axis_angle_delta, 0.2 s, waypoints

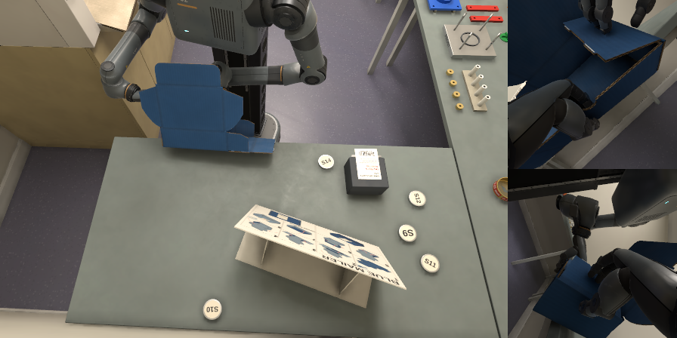R 286 -133 72, 41 69 -59, -49 72 50, 47, tips 17 15 124, 26 78 125, 6 78 124, -15 79 121. L 258 10 -17, 40 15 -90, -90 -8 -42, 0, tips 16 -40 122, 24 -55 123, 6 -55 123, -13 -53 120. Base. Camera 813 361 1020, -39 -13 -91, -30 95 -1

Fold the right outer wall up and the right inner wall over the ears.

right position: 0.0 0.4 0.0; rotation: 0.63 -0.48 -0.61 0.3; gripper: 4.8; thumb: 0.0 0.0 0.0; index: 0.0 0.2 0.0; middle: 0.0 0.3 0.1; ring: 0.0 0.0 0.0
left position: 0.1 -0.1 -0.1; rotation: -0.07 0.90 -0.43 0.3; thumb: 0.2 -2.0 -0.9; index: -0.1 1.1 -0.4; middle: 0.0 0.5 -0.2; ring: 0.0 0.2 0.0
base: 0.0 0.0 0.0
